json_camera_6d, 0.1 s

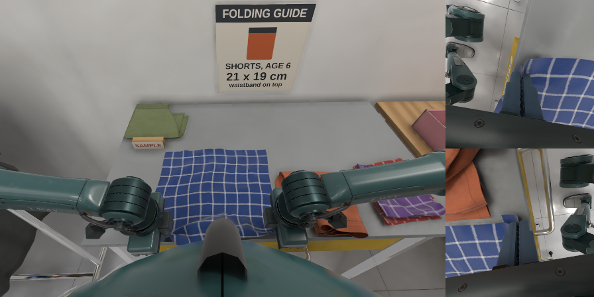R 130 195 511, 0 58 81, 4 81 -58, 2. L -148 203 502, 0 59 81, -4 -81 58, 2. Base. Head 0 48. Camera 1315, 0 -67 -74
{"right": {"position": [0.130, 0.195, 0.511], "rotation": [0.999, -0.030, 0.019, 0.035, 0.811, -0.583], "gripper": 0.002}, "left": {"position": [-0.148, 0.203, 0.502], "rotation": [-0.999, 0.034, -0.025, -0.043, -0.810, 0.585], "gripper": 0.002}, "base": [0.000, 0.000, 0.000], "head": [-0.001, 0.837]}

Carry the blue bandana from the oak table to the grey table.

{"right": {"position": [0.130, 0.195, 0.511], "rotation": [0.999, -0.036, 0.012, 0.036, 0.811, -0.584], "gripper": 0.020}, "left": {"position": [-0.148, 0.203, 0.502], "rotation": [-0.999, 0.035, -0.025, -0.043, -0.810, 0.585], "gripper": 0.020}, "base": [0.000, 0.000, 0.000], "head": [-0.001, 0.837]}
